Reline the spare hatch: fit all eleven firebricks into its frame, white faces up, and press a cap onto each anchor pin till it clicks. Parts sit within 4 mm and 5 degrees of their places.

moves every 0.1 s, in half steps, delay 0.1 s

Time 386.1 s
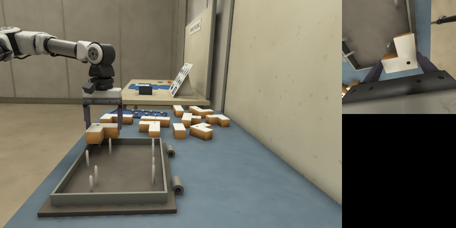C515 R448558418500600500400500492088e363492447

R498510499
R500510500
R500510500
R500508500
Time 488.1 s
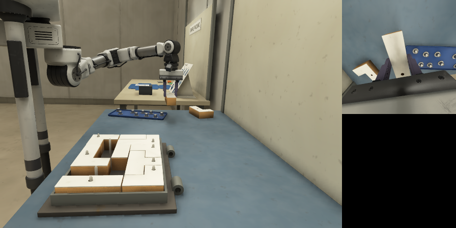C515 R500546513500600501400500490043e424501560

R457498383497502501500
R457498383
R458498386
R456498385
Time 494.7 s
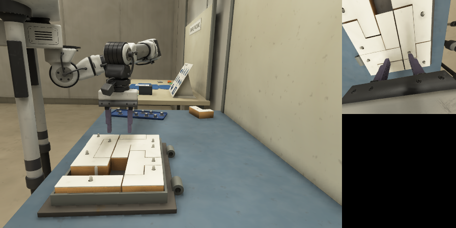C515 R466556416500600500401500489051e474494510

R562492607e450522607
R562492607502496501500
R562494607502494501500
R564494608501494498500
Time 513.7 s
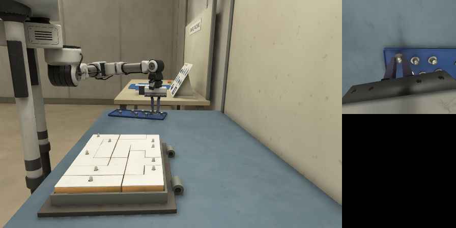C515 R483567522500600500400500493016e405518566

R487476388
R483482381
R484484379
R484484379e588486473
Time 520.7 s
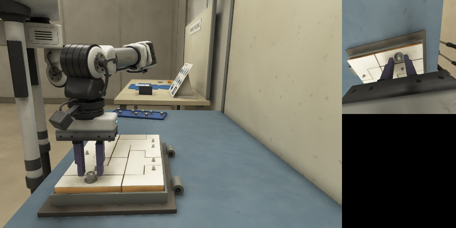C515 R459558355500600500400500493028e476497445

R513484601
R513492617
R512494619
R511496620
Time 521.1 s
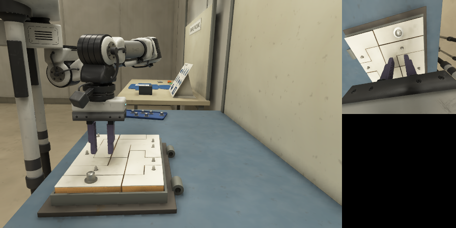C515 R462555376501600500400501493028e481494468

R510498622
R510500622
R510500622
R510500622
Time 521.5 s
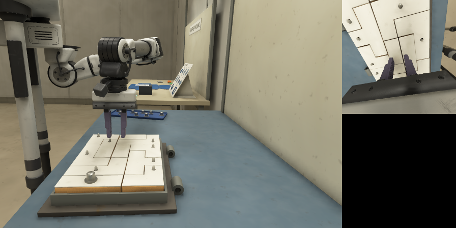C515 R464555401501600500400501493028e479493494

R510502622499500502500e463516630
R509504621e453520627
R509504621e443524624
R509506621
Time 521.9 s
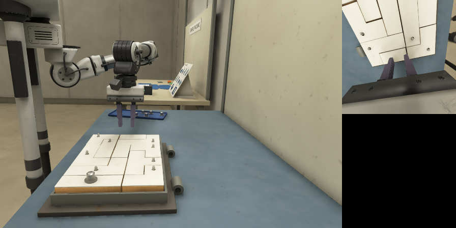C515 R466555427500600499400500493028e469497521

R508506623
R508508623
R507508620
R507510620
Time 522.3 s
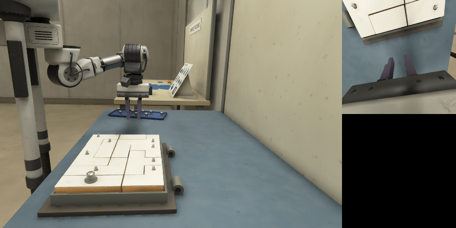C515 R468557453500600499400500493028e450502545

R506510622
R504512621
R504512621
R504514621e387536543
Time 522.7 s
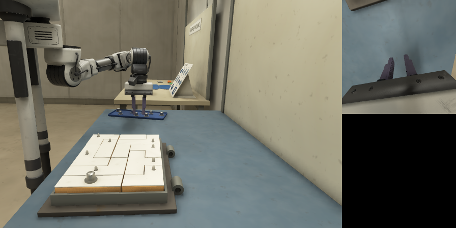C515 R469559478500600499400500493028e425509560

R504516621503500499500
R504516621
R504516621
R503518618
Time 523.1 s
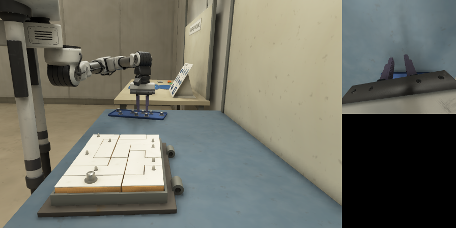C515 R470562504500600500400500493028e403516566

R502518613
R501516601
R502514583
R502510558
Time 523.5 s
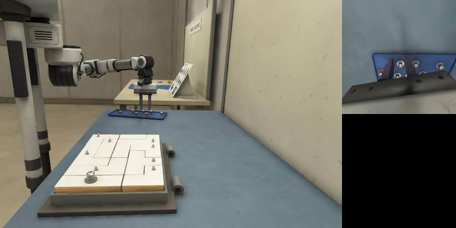C515 R471565526500600500400500493028e390519566

R500506537
R500502516
hold
hold
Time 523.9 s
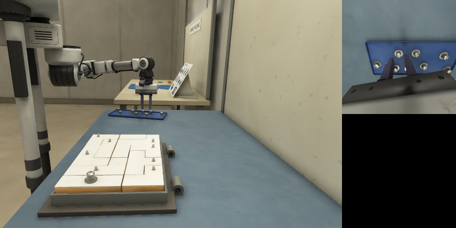C515 R471567533500600500400500493028e388519566

hold
hold
R503516499e500516500
R503532499
R501536498
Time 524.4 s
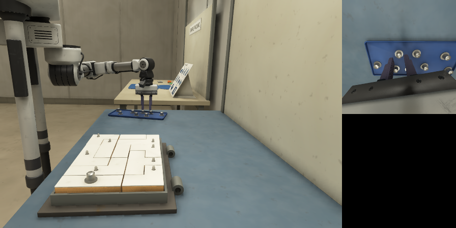C515 R471570533500600500400500493028e388522566

R500530500500500500472
R500520500
R500512500
hold
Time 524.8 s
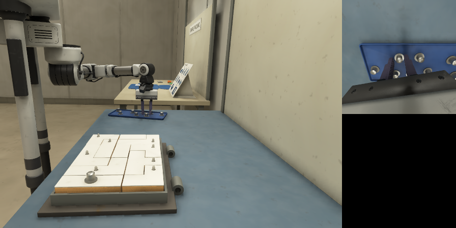C515 R471575533500600500400500493019e388524566

hold
hold
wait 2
R500478500
R501458494
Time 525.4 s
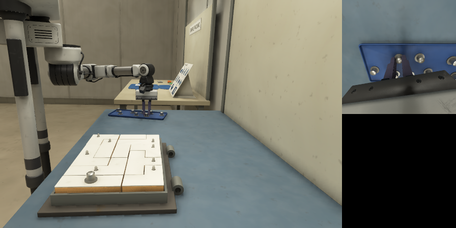C515 R471572533500600500400500493016e388523566

R504450463
R511456426
R515468399
R516478383
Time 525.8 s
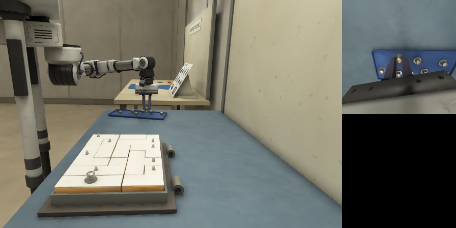C515 R473564519500600500400500493016e397517566

R515484378
R516484376
R517484377
R517486377
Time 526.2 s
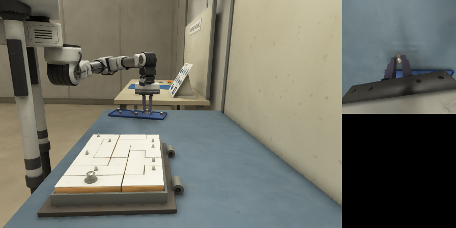C515 R477560490500600501400500493016e419512563

R516486379
R515486378
R516484379
R516484379
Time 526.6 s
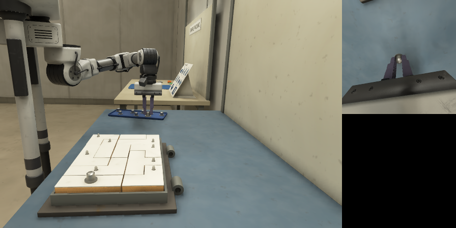C515 R479558468500600501400500493016e444506550

R516486379
R516486379e594484403
R516488379
R516490379
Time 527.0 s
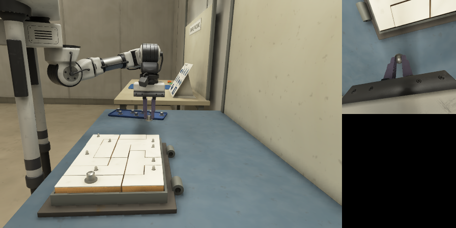C515 R483554439500600500400500493016e464502530

R516492379
R516498376
R517500377
R517500377
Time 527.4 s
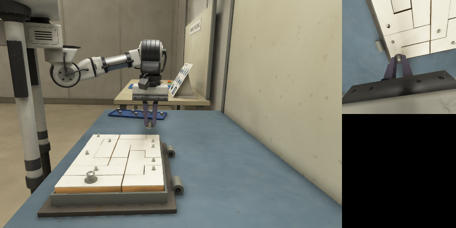C515 R486554416500600500400500493016e477499505

R516502379
R516502379
R518504380
R519504383
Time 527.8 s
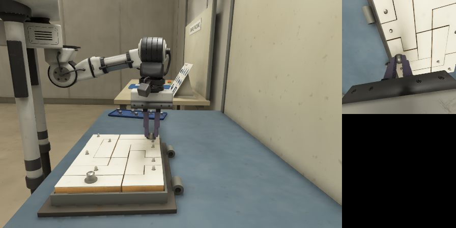C515 R489554390500600500400500493016e482499480

R517510395
R513512409
R512512433
R508508456
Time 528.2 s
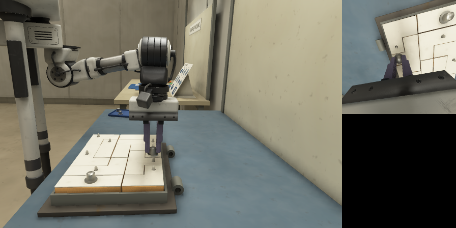C515 R491556370500600500400500493016e481501460

R506506481500500500500
hold
hold
hold
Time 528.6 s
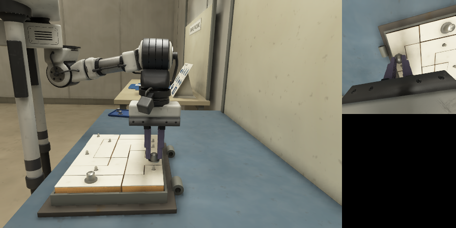C515 R492556368500600500400500493016e481501457

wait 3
R500502500
R501506498
R501508498
R498508499
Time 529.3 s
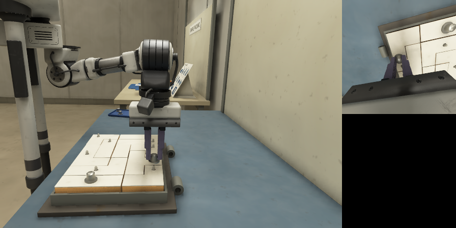C515 R492557367500600500400500493016e481502457

R498510499
R500510500
R500510500
R500510500
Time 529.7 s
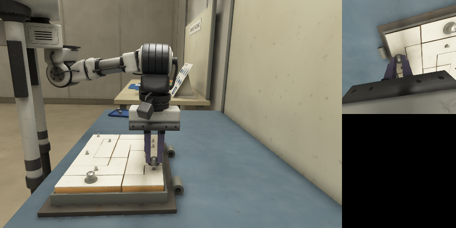C515 R492560367500600500400500493016e481503457

R500510500
R500510500
R500510500
R500510500
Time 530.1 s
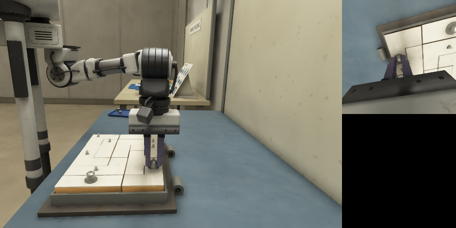C515 R492562367500600500400500493016e481504457

R500510500
R500512500
hold
R500506500
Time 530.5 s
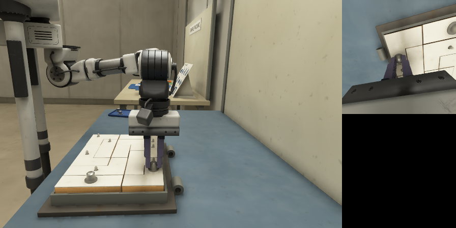C515 R492562367500600500400500493016e481504457

R500502500
R500496500
hold
R500494500
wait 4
R500500500
hold
hold
hold
R500500500500500500512
hold
hold
hold
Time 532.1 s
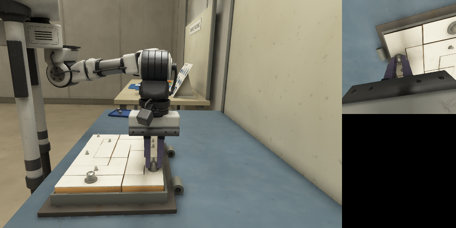C515 R492562368500600500400500493016e481504457

hold
hold
R499492502
R499470506
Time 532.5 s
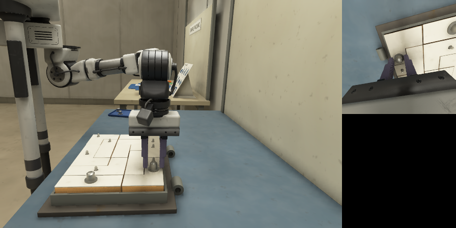C515 R492562368500600500400500493028e481504457

R496458528
R487468568
R481486601
R478494618
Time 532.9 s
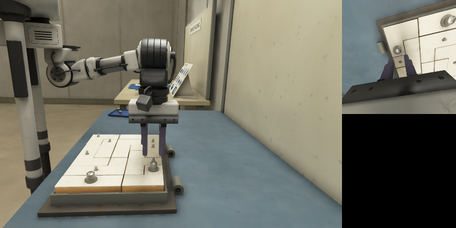C515 R490555380500600500400500493028e482499470

R476496622
R475496623
R475498623
R475500621
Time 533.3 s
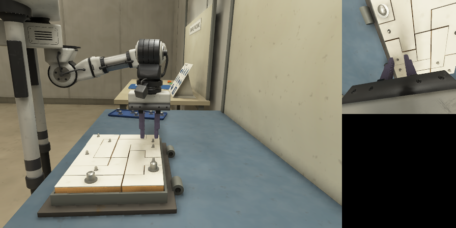C515 R485555406501600500400501493028e479497496

R475500621
R474502622e452514620
R475504623e442514619
R476506622499500502500e429514616
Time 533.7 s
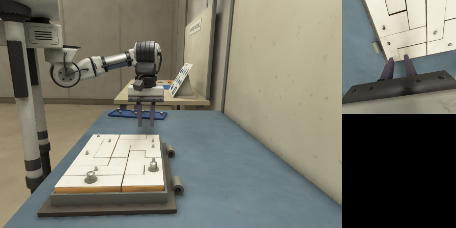C515 R480555428501600500400501493028e469499522

R475506621e419518613
R474506622
R474508622
R474510622
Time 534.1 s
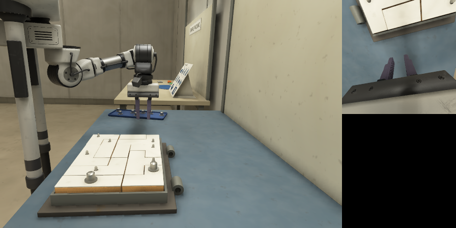C515 R475557457500600499400500493028e450503545

R475510621
R472512622
R472512622
R473514620e367538547
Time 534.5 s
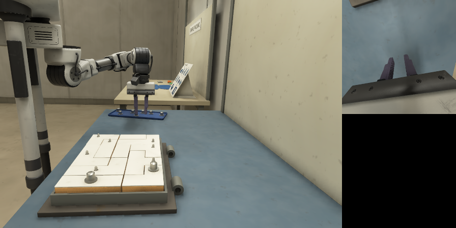C515 R469559483500600499400500493028e423509561

R473514620
R473516620
R473516620503500499500
R473518620
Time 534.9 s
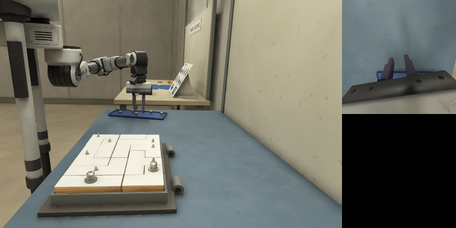C515 R464562505500600499400500493028e395517566

R474520614
R476518601
R480514582
R485510560
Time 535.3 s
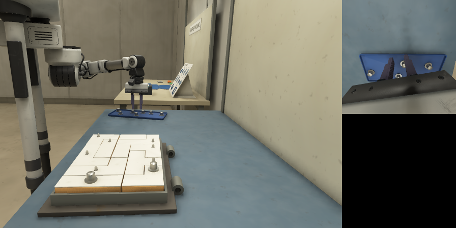C515 R458566530500600500400500493028e376521565

R492508539
hold
hold
hold
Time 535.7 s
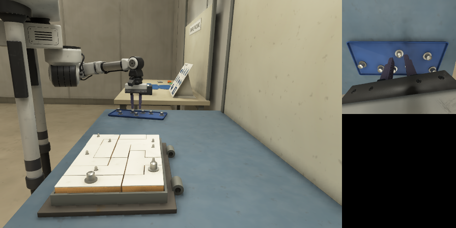C515 R457567535500600500400500493028e373522564

hold
hold
R500514500
R497530501e499524497
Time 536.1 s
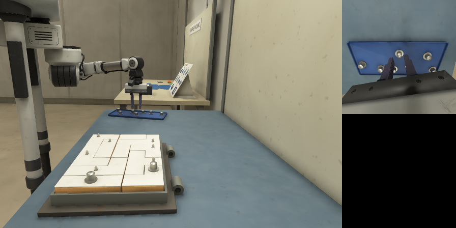C515 R457568535500600500400500493028e373522564

R497534501e495526497
R500528500500500500472
R500520500
R500512500
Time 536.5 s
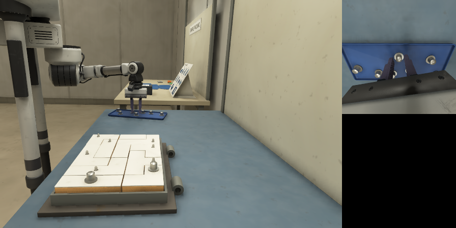C515 R457574535500600500400500493028e372526564

hold
hold
hold
hold
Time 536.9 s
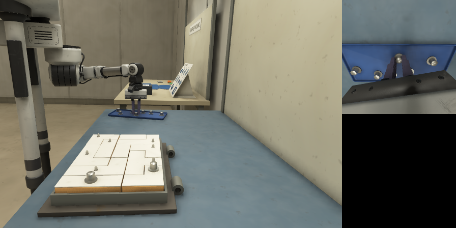C515 R457574535500600500400500493015e372526563

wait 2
R500476500
R501454494
R512450461
R525458422
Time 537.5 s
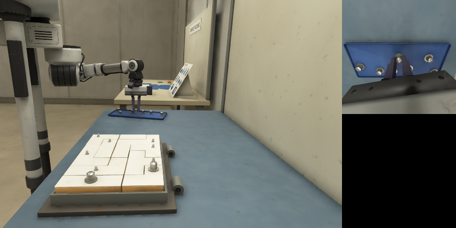C515 R459566529500600500400500493015e375522564

R533470395
R532480383
R531486378
R529484377
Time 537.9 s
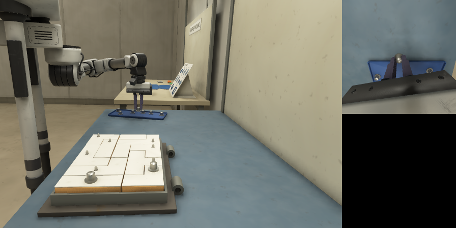C515 R465562505500600501400500493015e397516566

R526484375
R522486373
R519486374
R517484374
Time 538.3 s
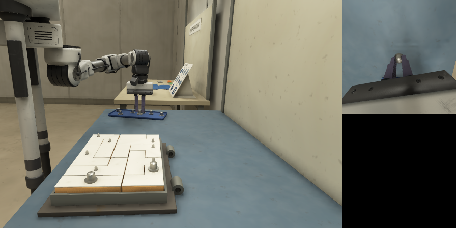C515 R469559481500600501400500493015e426508560

R513484373
R510484373
R508486374e616474406
R503486374
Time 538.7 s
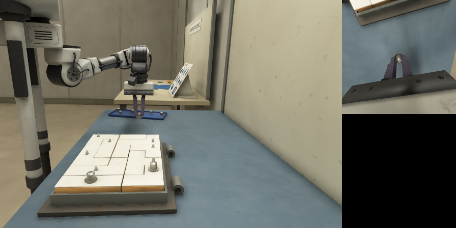C515 R471555451500600501400500493015e453501543

R500488372
R497488373
R494494374
R493498373
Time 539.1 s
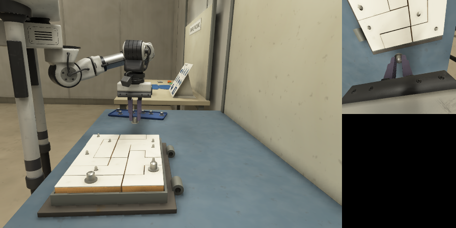C515 R470553424500600501400500493015e471495518

R488500372
R485500373
R482500376
R480502375
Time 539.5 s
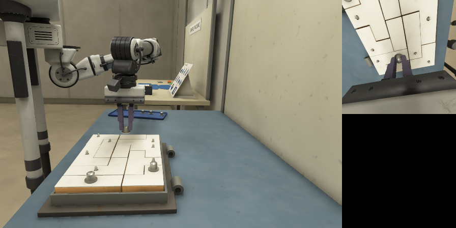C515 R466553398500600501400500493015e479493490

R475502375
R474504378
R476508391
R478512408
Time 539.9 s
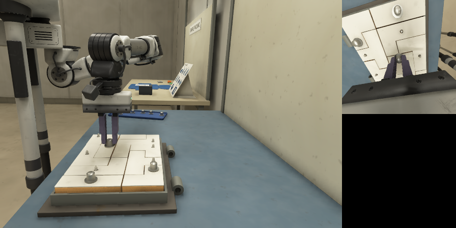C515 R461554376500600500400500493015e480493464

R485512432
R491510454
R496506477
R499502493
